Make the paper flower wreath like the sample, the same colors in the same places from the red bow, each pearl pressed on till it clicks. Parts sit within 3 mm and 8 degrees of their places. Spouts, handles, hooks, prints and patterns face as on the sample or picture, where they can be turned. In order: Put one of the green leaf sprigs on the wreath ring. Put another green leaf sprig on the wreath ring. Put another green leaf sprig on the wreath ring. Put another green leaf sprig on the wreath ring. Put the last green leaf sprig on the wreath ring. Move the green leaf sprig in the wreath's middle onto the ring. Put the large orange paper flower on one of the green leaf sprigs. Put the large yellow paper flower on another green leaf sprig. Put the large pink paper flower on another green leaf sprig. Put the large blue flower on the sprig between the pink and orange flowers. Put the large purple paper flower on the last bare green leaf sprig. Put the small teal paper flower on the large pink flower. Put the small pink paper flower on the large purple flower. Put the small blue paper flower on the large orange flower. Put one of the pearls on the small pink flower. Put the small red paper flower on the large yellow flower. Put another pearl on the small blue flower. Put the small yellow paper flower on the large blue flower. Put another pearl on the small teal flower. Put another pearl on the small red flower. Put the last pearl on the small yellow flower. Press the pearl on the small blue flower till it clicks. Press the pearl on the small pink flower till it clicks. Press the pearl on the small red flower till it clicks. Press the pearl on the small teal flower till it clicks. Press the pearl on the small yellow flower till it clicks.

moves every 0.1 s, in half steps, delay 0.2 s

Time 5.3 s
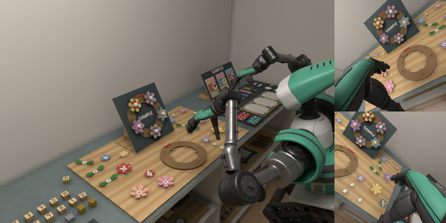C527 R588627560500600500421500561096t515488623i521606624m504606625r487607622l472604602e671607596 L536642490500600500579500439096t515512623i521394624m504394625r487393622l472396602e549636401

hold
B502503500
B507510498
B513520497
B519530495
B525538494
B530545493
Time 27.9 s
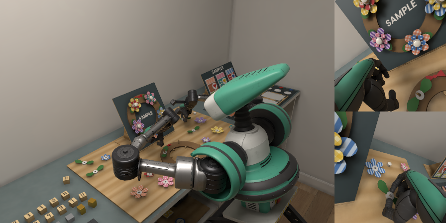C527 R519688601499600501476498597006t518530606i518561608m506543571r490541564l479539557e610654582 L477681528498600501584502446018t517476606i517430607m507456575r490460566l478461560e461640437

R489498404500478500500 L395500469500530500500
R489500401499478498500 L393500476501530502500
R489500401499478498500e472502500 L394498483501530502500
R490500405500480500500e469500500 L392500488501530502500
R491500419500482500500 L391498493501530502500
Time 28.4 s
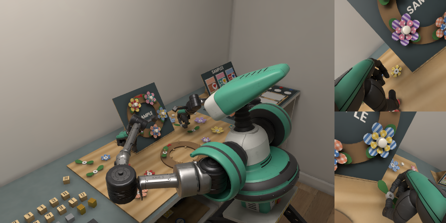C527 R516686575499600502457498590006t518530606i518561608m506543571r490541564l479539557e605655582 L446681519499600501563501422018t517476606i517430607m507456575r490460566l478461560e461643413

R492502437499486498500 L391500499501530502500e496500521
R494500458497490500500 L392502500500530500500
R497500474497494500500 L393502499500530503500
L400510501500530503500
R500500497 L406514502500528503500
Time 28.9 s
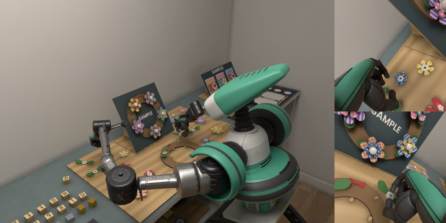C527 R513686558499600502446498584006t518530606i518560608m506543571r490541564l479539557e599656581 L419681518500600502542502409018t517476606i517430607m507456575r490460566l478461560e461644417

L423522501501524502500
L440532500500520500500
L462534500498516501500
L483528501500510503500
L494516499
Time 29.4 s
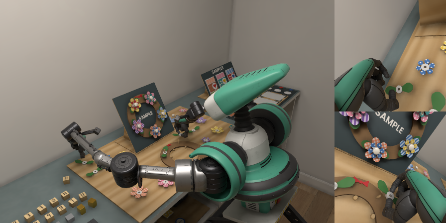C527 R513686556499600501445499584006t518530606i518560608m506543571r490541564l479539557e598656581 L395686518500600502519502402018t517476606i517430607m507456575r490460566l478461560e461646440

L499506498498502501500
hold
hold
R499500498
R495504494
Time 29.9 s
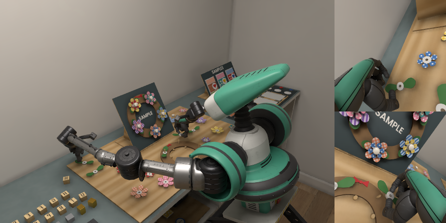C527 R513686556499600501445499584006t518530606i518560608m506543571r490541564l479539557e598656581 L393690518499600502514502401018t517476606i517430607m507456575r490460566l478461560e463646447

R490510490500502500500
R488514489500504500500
R490516490500504500500
R493514495
R497512497 L502500499
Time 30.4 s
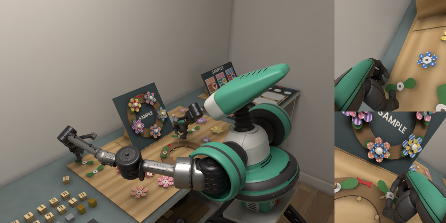C527 R511688555499600501446499584006t518530606i518560608m506543571r490541564l479539557e595658580 L393690518499600502514502401018t517476606i517430607m507456575r490460566l478461560e463646447

R499508498 L506510501
R500508500 L510520502
R500510500 L510524502
R502512499 L508526501
R502518499 L506528501
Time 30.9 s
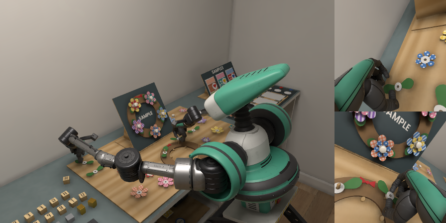C527 R510692554499600501447499585006t518530606i518560608m506543571r490541564l479539557e595659580 L394693519499600502514502401018t517476606i517430607m507456575r490460566l478461560e462648444

R502524499 L503528500
R500522500 L500522500
R500516500 L500514500
R502508499
hold
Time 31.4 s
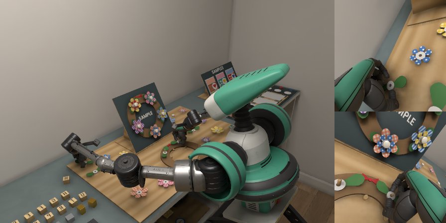C527 R510697554499600501447499585006t518531606i518561608m506543571r490541564l479539557e595662579 L395700519499600502514502401018t517476606i517430607m507456575r490460566l478461560e462652444

hold
R500500500 Lt501497500i500502500
Ri500499500 L500500500t501495500i501505500
Rt500499500i500501500
Rt500498500 Li501505500
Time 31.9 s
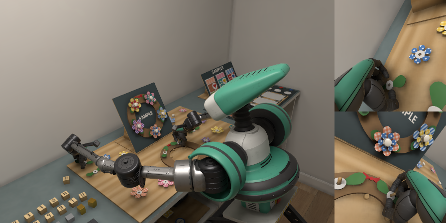C527 R510698554499600501447499585007t518530606i518561608m506543571r490541564l479539557e596662579 L395701519499600502514502401017t517476606i517430607m507456575r490460566l478461560e463652444

Rt500497501i500502500 Li500505500
Rt500497500i500503500 Lt500499500
Rt499494500i499507500 Lt500498500i500505500
Rt499496500m500500502r500500501l500500501 Lt500501500i500501500
Rr500500502l500500502 Lm500500498r500500498l501500499
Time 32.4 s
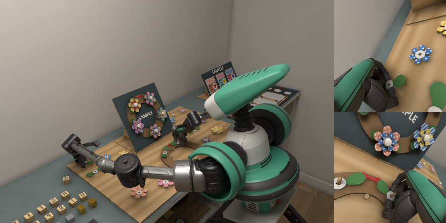C527 R510698554499600501447499585011t517528606i518563608m506543571r490541564l479539557e596662579 L395701519499600502514502401009t517471606i518438608m507456575r490460566l478461560e463652444

Rm500500502 Ll501500498
Lt500498500i500501500m500500498
Lm500500498r500500499
Rm500500501 Lr500499499
hold
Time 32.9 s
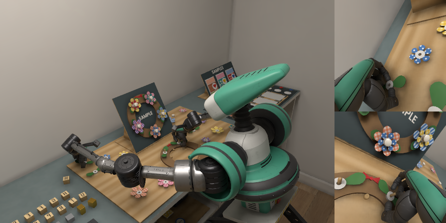C527 R510698554499600501447499585018t517524606i517569608m506543574r490541566l478539559e596662579 L395701519499600502514502401008t517471606i518438608m507456572r490460564l479461558e463652444

hold
R500490500
R500478500
R500466500502496499500 L500494500
R500460500500490500500e502476506 L500484500500502500500
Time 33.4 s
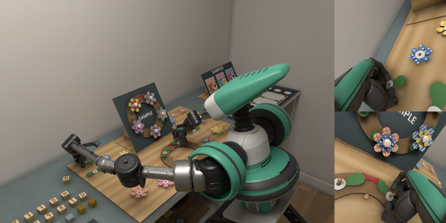C527 R510696554499600501447499585018t517524606i517569608m506543574r490541566l478539559e595661580 L395701519499600502514502401008t517470606i518438608m507456571r490459564l479461558e463652444

R501464502500476500500 L503468500
R505472503500464500500 L508454501500504500500
R509476511500454500500 L521446501500508500500e494476477
R511480517500446500500 L541448503500510500500i500502499
R514484520500442500500 L568462504500514500500
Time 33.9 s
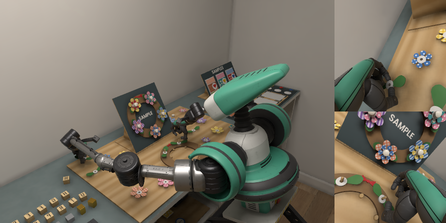C527 R511687555499600501427499568018t517524606i517569608m506543574r490541566l479539559e602656581 L397692519499600502510502401008t517470607i518438608m507456571r490459564l479461558e462648441

R516486523498440501500 L590476506500516500500
R516490526498440501500 L602490508499518498500
R516492526500442500500 L607498508499518498500
R514494527500442500500 L608500510500520497500
R514496527500440500500 L608500510500520497500e504500463
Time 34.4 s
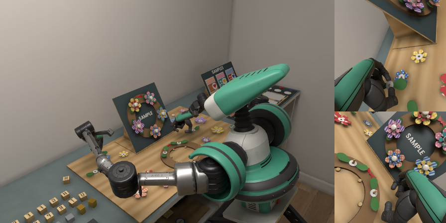C527 R515684561499600500402499519018t517524606i517570608m506543574r490541566l479539559e620653581 L421686521498600501495501400007t517470607i518439608m507456571r490459564l479461558e460648425

R517498527500440500500 L608500510502518499500e503496472
R517498527500442500500 L608500510502518499500
R516498526500442500500 L608502510499520498500
R515500524500440500500 L606500509499520498500
R516502526500440500500 L607500514500518497500
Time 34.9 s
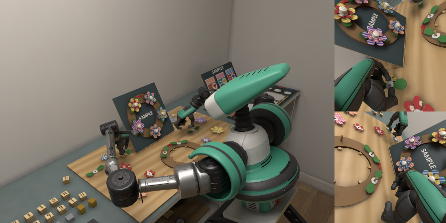C527 R519683569499600499406499465018t517524606i517570608m506543574r490541566l479539559e624653580 L451686523499600502478502403007t517470606i518439608m507456571r490459564l479461558e461649418

R516500526500440500500 L606500517500518497500
R516500526500440500500e462502508 L606500519500520500500e498496523
R514500527500440500500 L604500523500518500500
R514502527500440500500 L604500529499518498500
R516504526502442499500 L602500533500518500500
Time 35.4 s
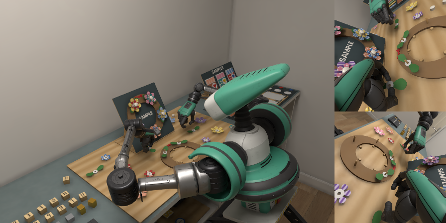C527 R523683575499600498436498423018t517524606i517570608m506543574r490541566l479539559e617655581 L477686526499600502462501407007t517470606i518439608m507456571r490459564l479461558e461649420

R515504524502442499500 L602500536502518499500
R515506524500440500500 L600500537502520499500e505498566
R515508524500440500500e450492499 L600500537500520500500e508494571
R513512525502442499500e459476500 L601500539500518500500e514496574
R512514521503442500500e462464500 L600500537500516500500e518500576
